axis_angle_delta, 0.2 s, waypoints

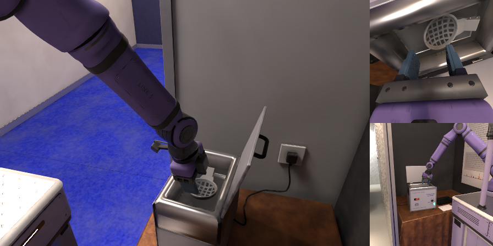R 717 350 275, 18 20 -96, 12 97 22, 54. Camera 844 -170 775, -24 82 -52, 96 27 -2

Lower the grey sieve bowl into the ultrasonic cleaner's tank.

position: -2.3 0.2 4.4; gripper: 9.4
